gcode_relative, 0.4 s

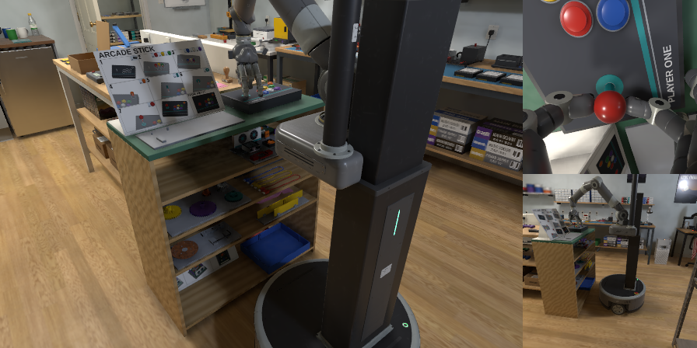R 645 -59 962, 0 0 -100, -97 24 0, 29, tips 0 -27 157, 30 94 176, 0 25 159, -30 95 176. Base. Camera -544 697 1335, 72 -50 -49, -58 -82 -2

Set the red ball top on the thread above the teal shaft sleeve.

G91 G1 X-0.3 Y0.3 Z-0.1 A-0.1 B0.0 C13.8 S35.0
M100 (thumb) 0.0 -7.6 1.6
M100 (middle) 0.0 10.0 2.5
